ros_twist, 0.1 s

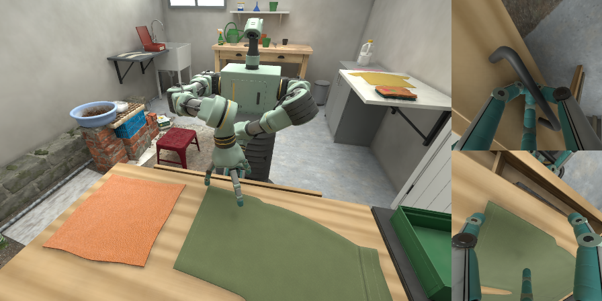R 596 32 903, 0 14 -99, 1 99 14, 142, tips 0 -82 147, 71 41 147, -71 41 147. L 464 9 746, 65 0 -76, -76 0 -65, 2, tips 0 13 147, 5 5 143, -5 5 143. Base. Camera 1063 124 1358, -80 -19 -57, -24 97 1

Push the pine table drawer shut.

right_twist: {linear: {x: 0.000, y: 0.000, z: 0.000}, angular: {x: 0.00, y: 0.00, z: 0.00}}
right_gripper: {position: 0.142}
right_thumb: {thumb_x: 0.000, thumb_y: 0.000, thumb_z: 0.000}
right_index: {index_x: 0.000, index_y: 0.000, index_z: 0.000}
right_middle: {middle_x: 0.000, middle_y: 0.000, middle_z: 0.000}
left_twist: {linear: {x: 0.000, y: 0.000, z: 0.000}, angular: {x: 0.00, y: 0.00, z: 0.00}}
left_gripper: {position: 0.042}
left_thumb: {thumb_x: 0.000, thumb_y: 0.000, thumb_z: 0.000}
left_index: {index_x: 0.000, index_y: 0.000, index_z: 0.000}
left_middle: {middle_x: 0.000, middle_y: 0.000, middle_z: 0.000}
cmd_vel: {linear: {x: 0.008, y: 0.000}, angular: {z: 0.00}}
